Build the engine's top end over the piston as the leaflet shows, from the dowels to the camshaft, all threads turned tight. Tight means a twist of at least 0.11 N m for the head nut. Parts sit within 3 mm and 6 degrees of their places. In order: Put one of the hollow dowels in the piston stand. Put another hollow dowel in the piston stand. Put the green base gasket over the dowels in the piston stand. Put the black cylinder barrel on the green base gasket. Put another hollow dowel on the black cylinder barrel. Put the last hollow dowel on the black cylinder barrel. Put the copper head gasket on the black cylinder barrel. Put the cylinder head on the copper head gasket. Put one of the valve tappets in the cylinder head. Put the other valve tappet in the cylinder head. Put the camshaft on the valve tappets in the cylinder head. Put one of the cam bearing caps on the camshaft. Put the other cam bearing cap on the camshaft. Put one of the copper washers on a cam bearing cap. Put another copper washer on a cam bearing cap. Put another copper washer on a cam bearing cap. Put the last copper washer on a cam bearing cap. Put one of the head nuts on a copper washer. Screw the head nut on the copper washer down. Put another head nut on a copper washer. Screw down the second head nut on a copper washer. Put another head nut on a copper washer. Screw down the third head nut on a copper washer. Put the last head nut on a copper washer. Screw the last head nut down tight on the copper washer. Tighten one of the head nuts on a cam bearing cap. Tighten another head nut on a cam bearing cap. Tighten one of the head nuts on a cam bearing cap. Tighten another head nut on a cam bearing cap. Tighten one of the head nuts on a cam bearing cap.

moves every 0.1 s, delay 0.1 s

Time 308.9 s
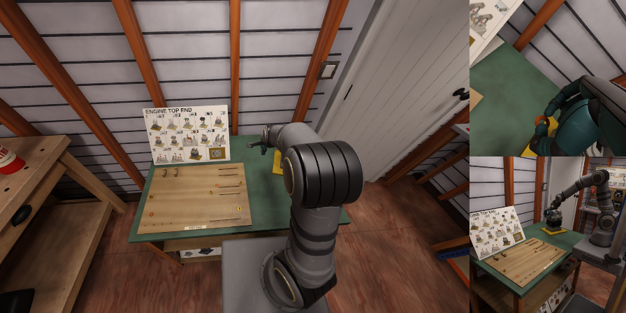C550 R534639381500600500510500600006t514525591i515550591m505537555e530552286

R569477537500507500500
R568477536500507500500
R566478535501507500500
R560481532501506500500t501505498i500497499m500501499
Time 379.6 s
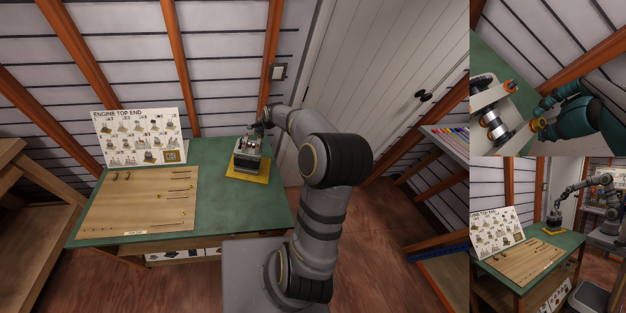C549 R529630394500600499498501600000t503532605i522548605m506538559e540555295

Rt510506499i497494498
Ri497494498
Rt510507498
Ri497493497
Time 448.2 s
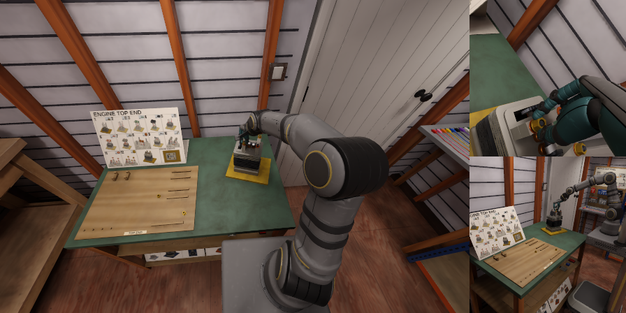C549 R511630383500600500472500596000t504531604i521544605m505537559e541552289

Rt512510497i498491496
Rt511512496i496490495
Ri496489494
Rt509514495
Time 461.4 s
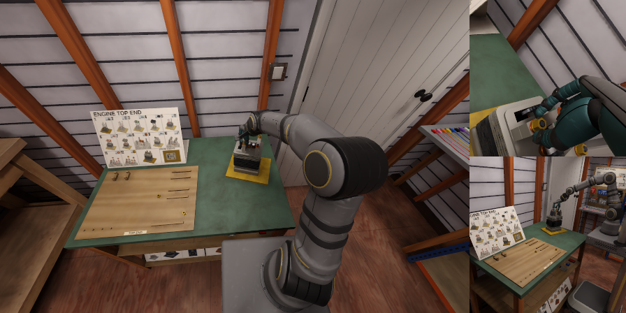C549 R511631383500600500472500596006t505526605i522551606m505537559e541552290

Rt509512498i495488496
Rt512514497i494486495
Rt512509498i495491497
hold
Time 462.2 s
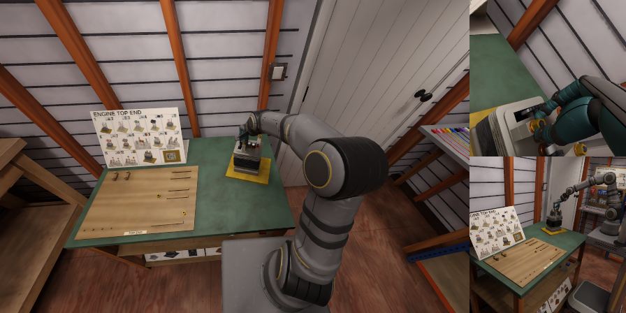C549 R511630383500600500472500596001t508529605i518546606m505537559e541552289

hold
hold
Rt506516494
Rt501499499i499502500
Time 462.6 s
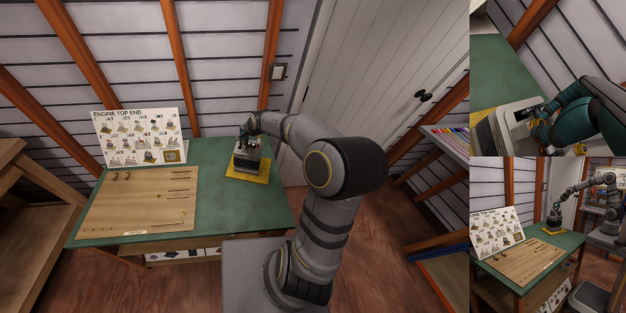C549 R511631383500600500472500596002t513528605i514548605m505537559e541552289

Rt501496500i499505500
Rt500496500
Rt497497500i503503500
Rt492500500i507500500
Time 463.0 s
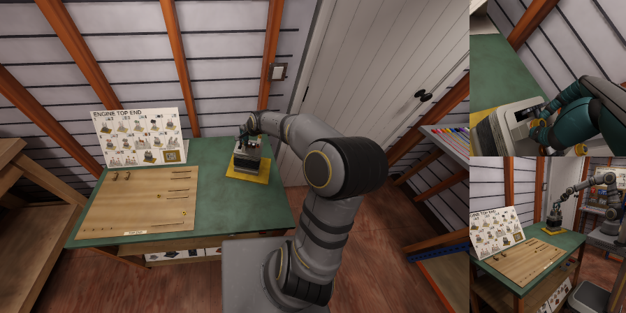C549 R511631383500600500472500596007t514525604i513552605m505537559e541552290

Rt489504500i509496500
Rt490505500i508495500
Rt498508499i503493499
Rt506511498i497489497
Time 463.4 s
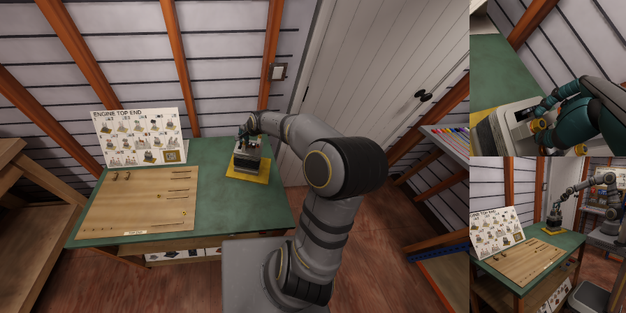C549 R511631383500600500472500596004t503527605i522550606m505537559e541552290

Rt512514497i494486495
Rt513509499i495490497
hold
Rt512509498i496491496
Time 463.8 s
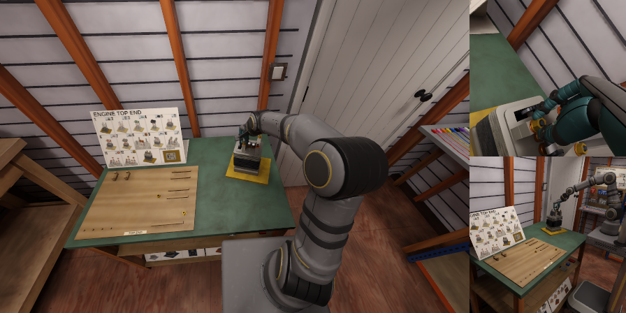C549 R511631383500600500472500596000t505531604i521543605m505537559e541552290

Rt511511496
Rt511513495i497489494
Ri497489494
Rt510514495i497488494
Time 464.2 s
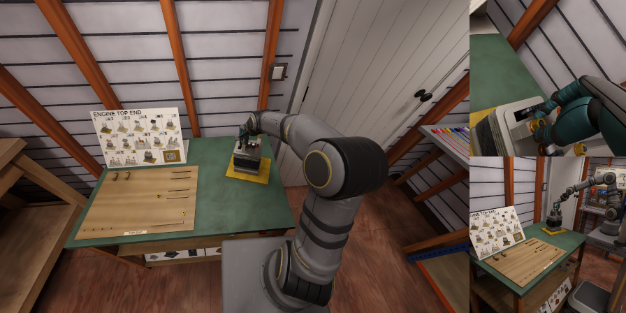C549 R511631383500600500472500596000t508529605i519545605m505537559e541552289

Rt510515495
hold
Rt504500499i497502500
Rt504497499i497504500
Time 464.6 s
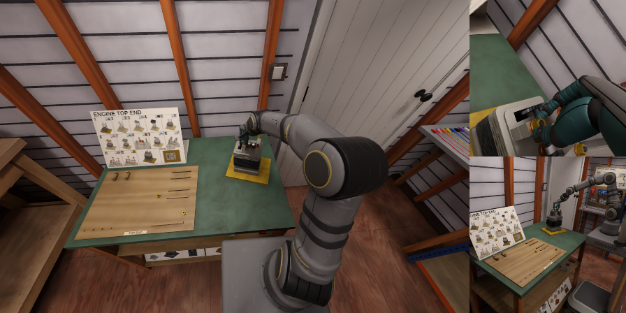C549 R511631383500600500472500596002t510528605i516547605m505537559e541552289

Rt503496500i497505500
Rt500497500i501503500
Rt494499500i505501500
Rt490503500i509498500
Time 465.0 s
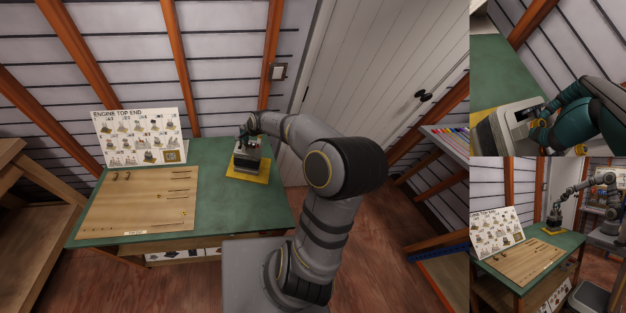C549 R511631383500600500472500596008t513524604i514552605m505537559e541552290

Rt489505500i509496500
Rt495507500i505494500
Rt503509499i499491498
Rt510513498i494487496
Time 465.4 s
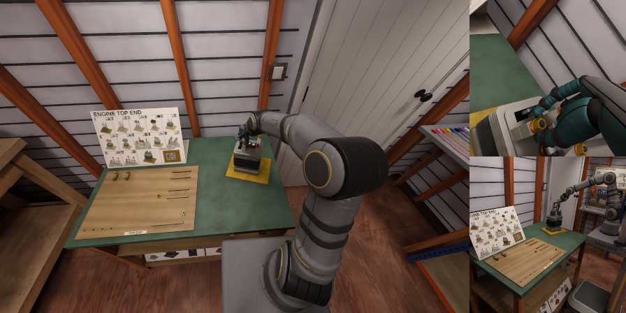C549 R511631383500600500472500596002t502528605i524549606m505537559e541552290

Rt512514497i494486495
Rt512509498i496491497
hold
Rt509511497i496492496
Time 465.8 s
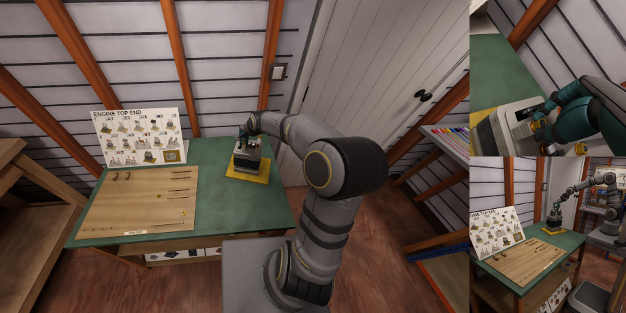C549 R511631383500600500472500596000t508530605i521542605m505537559e541552290

Rt508512496
Rt507514495i497491495
Rt506514494
Rt505515494
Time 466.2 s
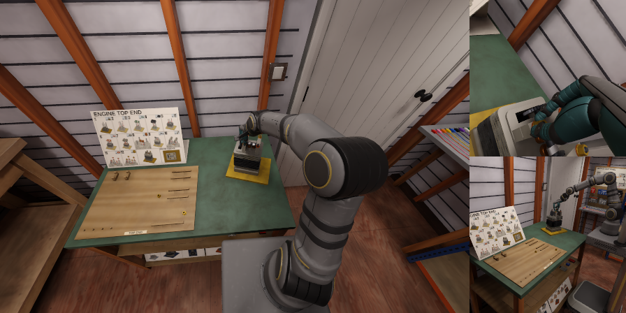C549 R512627381500600500471500596000t513529605i517545605m505537559e543549288

hold
Ri500488495
Rt494491501i497505500
Rt494484503i498509501
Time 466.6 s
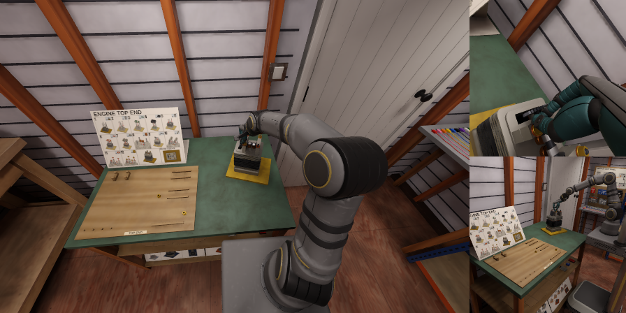C549 R512627381500600500471500596000t520540601i515544604m505537559e543549287

R505500499t493483504i499509501
Rt490489502i503505500
Rt488498500i508500500
Rt488503500i510496500
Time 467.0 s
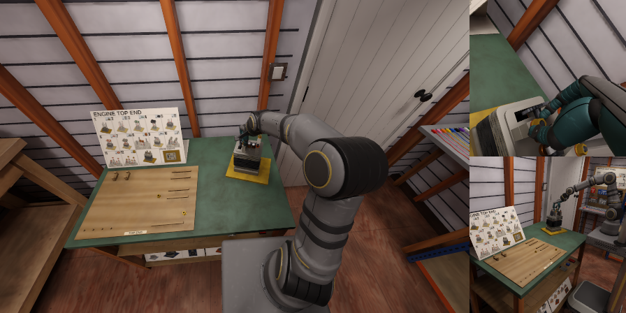C549 R511631383500600500472500596007t513525604i514552605m505537559e541552290

Rt492505500i507495500
Rt499508500i501492499
Rt507512499i496488497
Rt511514497i494486495
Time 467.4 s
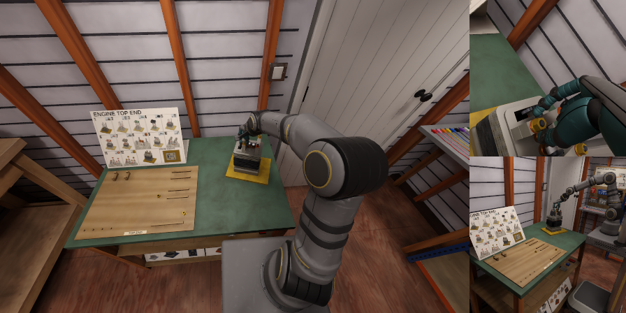C549 R511631383500600500472500596001t503529604i523547605m505537559e541552290

Rt512508499i495491497
Rt512508498
Rt511509497i496490496
Rt511511496
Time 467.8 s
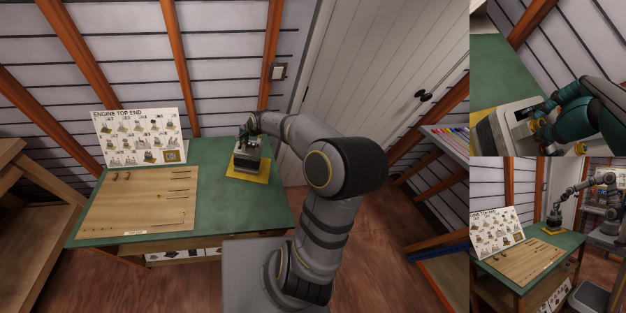C549 R511631383500600500472500596000t506530605i520545606m505537559e541552290

Rt510512495i497489494
Rt510514495i497488494
hold
hold
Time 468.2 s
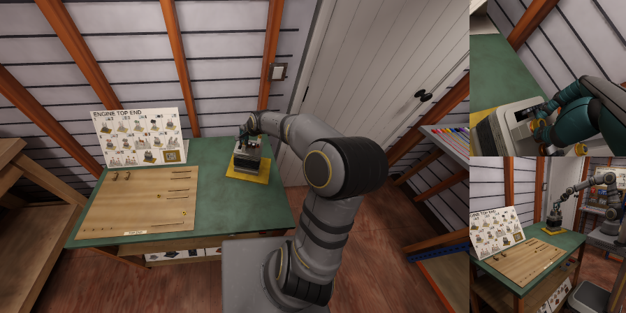C549 R511631383500600500472500596002t509528605i515547605m505537559e541552290

Rt506516494
Rt501500499i500501500
Rt501496499i500504500
Rt500496500i499504500
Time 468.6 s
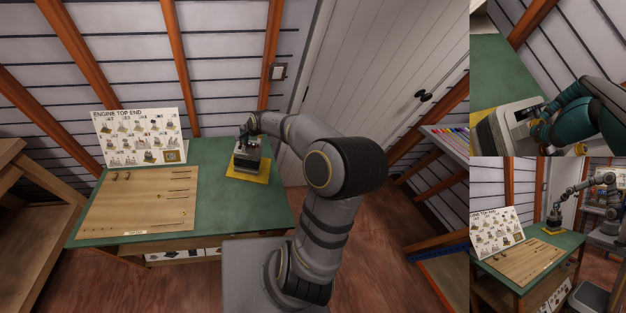C549 R511631383500600500472500596003t513528605i513549605m505537559e541552289

Rt497497500i502503500
Rt493500500i507500500
Rt490503500i510497500
Rt490505500i509495500
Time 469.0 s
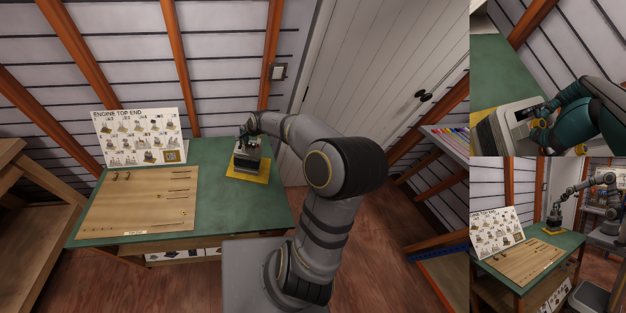C549 R511631383500600500472500596008t511524604i516552606m505537559e541552290

Rt496507500i503494499
Rt504510499i497490498
Rt511513498i494486496
Rt513509498i495490496
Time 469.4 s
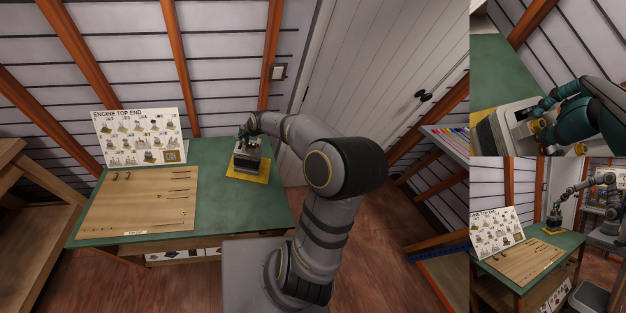C549 R511631383500600500472500596000t503531605i522545605m505537559e541552289

Ri496491496
hold
Rt511511497
Rt511512496i497489495
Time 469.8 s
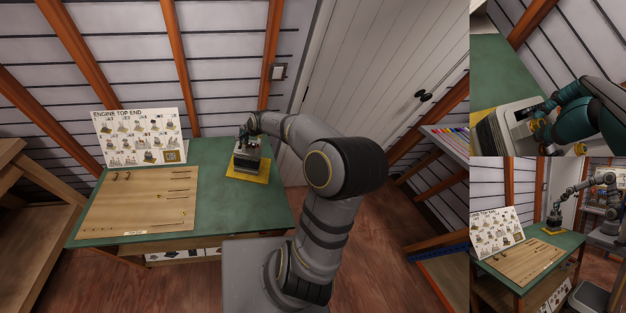C549 R511631383500600500472500596000t507530605i520545605m505537559e541552289

Rt510513495
Rt510514494i496488494
Ri497487494
hold
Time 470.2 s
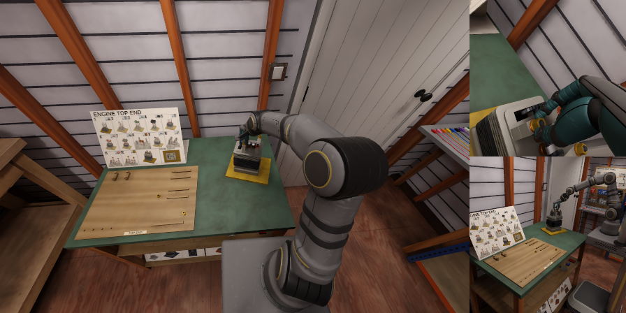C549 R511631383500600500472500596001t508529604i517547606m505537559e541552289

R501500500t503500500i500501500
Rt502498500i500503500
Rt501496500i500505500
Rt499497500i501503500
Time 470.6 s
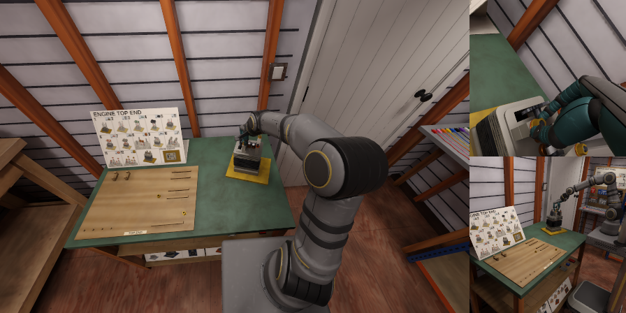C549 R511631383500600500472500596005t513527605i513550606m505537559e541552290

Rt494498500i504501500
Rt490502500i508498500
Rt490505500i510496500
Rt494506499i506495499
